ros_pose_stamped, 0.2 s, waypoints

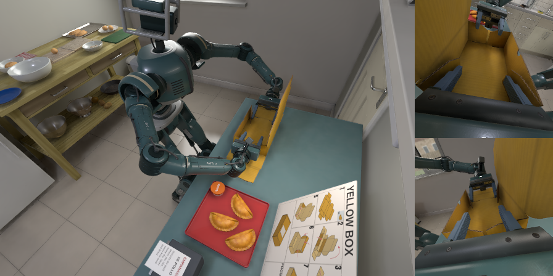R 498 -70 76, 1 99 -16, 100 -1 2, 64. L 495 99 40, -2 -90 -43, -100 2 1, 93. Base. Camera 649 -699 755, -36 58 -73, 89 46 -7
right_pose: {position: {x: 0.4978, y: -0.0698, z: 0.0763}, orientation: {x: -0.536, y: -0.540, z: -0.464, w: 0.453}}
right_gripper: {position: 0.0643}
left_pose: {position: {x: 0.4952, y: 0.0991, z: 0.0403}, orientation: {x: 0.593, y: -0.604, z: 0.370, w: 0.383}}
left_gripper: {position: 0.0935}
base: {forward: 0.0000, left: 0.0000, turn_left: 0.000}

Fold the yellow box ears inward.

right_pose: {position: {x: 0.4974, y: -0.0710, z: 0.0690}, orientation: {x: -0.541, y: -0.538, z: -0.460, w: 0.453}}
right_gripper: {position: 0.0644}
left_pose: {position: {x: 0.4966, y: 0.0991, z: 0.0393}, orientation: {x: 0.594, y: -0.604, z: 0.369, w: 0.383}}
base: {forward: 0.0001, left: 0.0002, turn_left: 0.000}
